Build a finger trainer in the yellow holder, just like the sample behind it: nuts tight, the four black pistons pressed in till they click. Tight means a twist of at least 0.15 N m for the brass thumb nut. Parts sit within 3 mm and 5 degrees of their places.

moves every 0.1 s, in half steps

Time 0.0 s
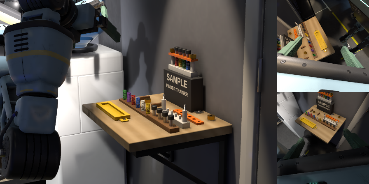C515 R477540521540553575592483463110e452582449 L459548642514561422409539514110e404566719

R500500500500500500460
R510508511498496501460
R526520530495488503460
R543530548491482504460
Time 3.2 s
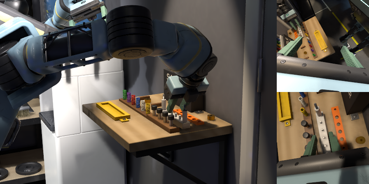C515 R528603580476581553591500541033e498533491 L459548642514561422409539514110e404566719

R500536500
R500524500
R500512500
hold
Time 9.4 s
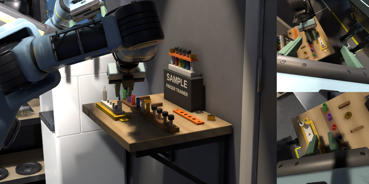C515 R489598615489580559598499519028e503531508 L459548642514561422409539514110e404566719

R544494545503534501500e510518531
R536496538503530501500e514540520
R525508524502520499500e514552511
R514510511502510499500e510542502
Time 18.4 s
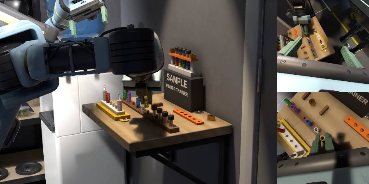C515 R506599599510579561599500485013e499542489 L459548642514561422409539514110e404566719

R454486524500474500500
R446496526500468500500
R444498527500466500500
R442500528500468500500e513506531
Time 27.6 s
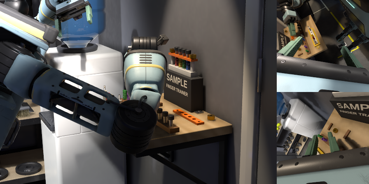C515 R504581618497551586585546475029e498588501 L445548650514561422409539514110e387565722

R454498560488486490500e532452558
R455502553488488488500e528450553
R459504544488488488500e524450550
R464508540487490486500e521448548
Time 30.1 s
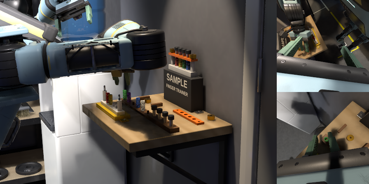C515 R489596640512578562598500481029e507549534 L445548650514561422409539514110e387565722

R511556499
R504544500
R500530500
R500514500
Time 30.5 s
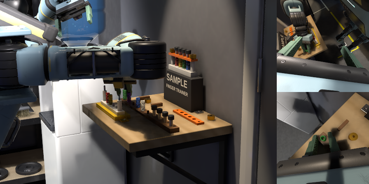C515 R490605640512578562598500481029e507555534 L445548650514561422409539514110e387565722

hold
R500500500
R500500500500500500471
hold
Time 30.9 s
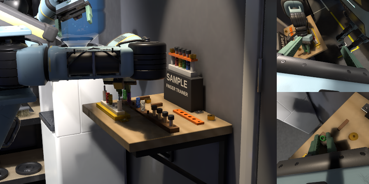C515 R490605640512578562598500481013e507556534 L445548650514561422409539514110e387565722

hold
hold
R499496498
R498474496
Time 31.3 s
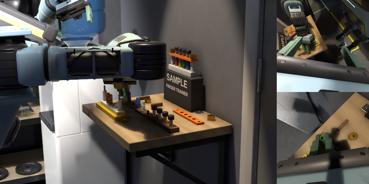C515 R490604640512578562598500481013e507556534 L445548650514561422409539514110e387565722

R498452492
R493444477499494498500e502460477
R489450463499486498500e502460459
R486464458500476500500e502476448
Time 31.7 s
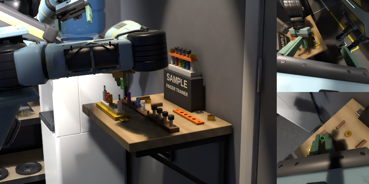C515 R488593634508578562599499489013e508548529 L445548650514561422409539514110e387565722

R485476456501468502500e500492449
R482488449499466503500
R482490440498466501500
R480490436500466500500
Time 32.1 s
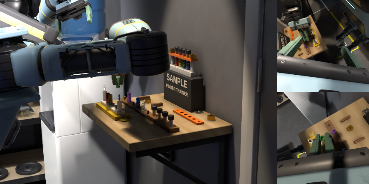C515 R485590622492578562599499514013e507548516 L445548650514561422409539514110e387565722

R478492437500466500500
R480494445500466500500
R484498452499468503500
R487510460498476501500
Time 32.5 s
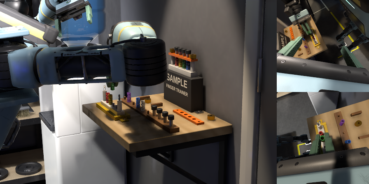C515 R480589611477578558593500537013e506551504 L445548650514561422409539514110e387565722

R491522467500484500500
R494534478500492500500
R497536490e497512490
R498526496
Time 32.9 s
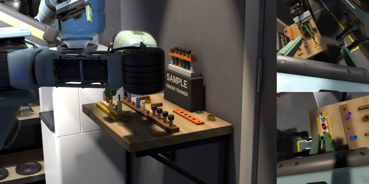C515 R479596606475578557591499541013e505554500 L445548650514561422409539514110e387565722

hold
R500502500
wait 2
R500502500
R500508500
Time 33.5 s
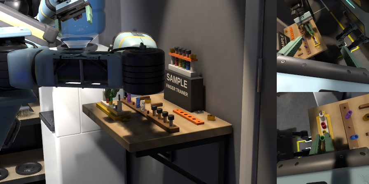C515 R479597606475578557591499541013e505555500 L445548650514561422409539514110e387565722

R500512500
R501512502
R500514500
R500500500
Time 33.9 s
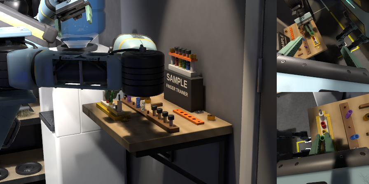C515 R479598606475578558591499541013e505556499 L445548650514561422409539514110e387565722

hold
hold
hold
hold
hold
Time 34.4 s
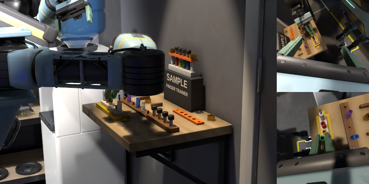C515 R479598606475578557591499541013e505555500 L445548650514561422409539514110e387565722

R501496502
R499494503501500502500
R498494501
hold
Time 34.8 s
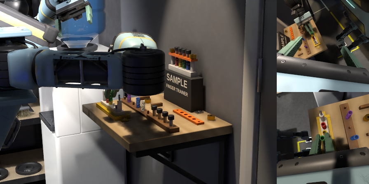C515 R479597607474578557591500541013e505555500 L445548650514561422409539514110e387565722

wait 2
R500502500
R501506497
R501510497
R499512498
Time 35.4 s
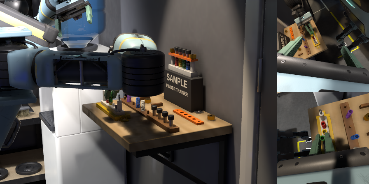C515 R479598606474578557591500541013e505556499 L445548650514561422409539514110e387565722

R500512500
R500500500500500500500
hold
hold
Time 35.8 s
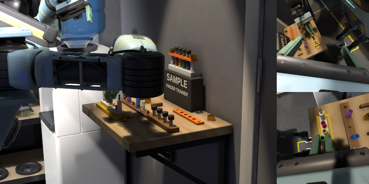C515 R479598606474577558591500541013e504556499 L445548650514561422409539514110e387565722

hold
hold
hold
R500496500497500499500
R500492500
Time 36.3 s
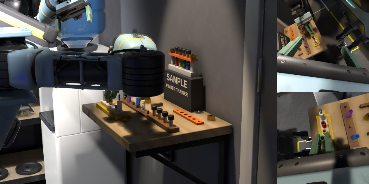C515 R479597606475578557591500541013e505556499 L445548650514561422409539514110e387565722

R500492500
hold
hold
hold
R500504500
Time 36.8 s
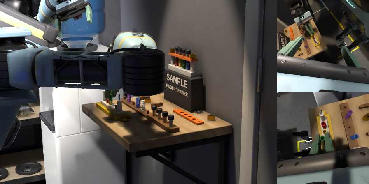C515 R479597606475578557591500541013e505555500 L445548650514561422409539514110e387565722

R501508502
R504510503
R503510501
R500512500
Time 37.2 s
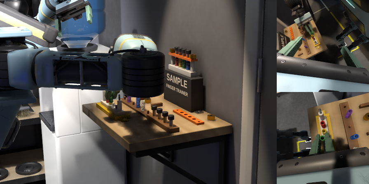C515 R480598606475578557591499541013e505556500 L445548650514561422409539514110e387565722

R500500500
hold
hold
hold
